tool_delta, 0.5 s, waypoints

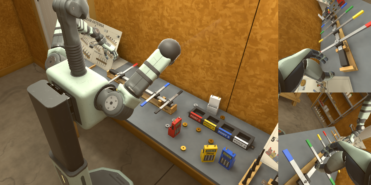R 26 862 1105, -1 100 2, -87 -2 49, 34, tips 13 16 105, 20 62 105, 5 63 106, -8 34 55. L -209 901 1422, 0 100 0, -98 0 22, 35, tips 13 -16 104, 20 -63 105, 6 -64 106, -8 -34 56. Base. Camera 1031, -1 65 76, 100 2 0

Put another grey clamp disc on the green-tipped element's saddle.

R563393514501501423500t500500500i500500500m500500500r500500500 L500500500500500500499t500499500i500500500m500500500r500500500 B500500500
